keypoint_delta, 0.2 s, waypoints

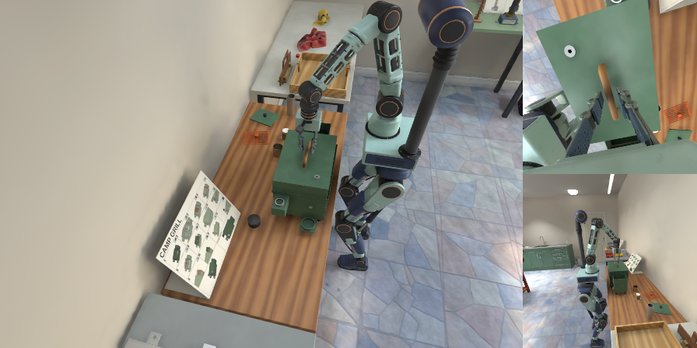R 147 1005 1063, 1 100 1, -97 1 24, 32. Base. Camera 1304, -3 74 68, 100 5 0

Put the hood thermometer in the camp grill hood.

R497459514535499491467500508 B500500500
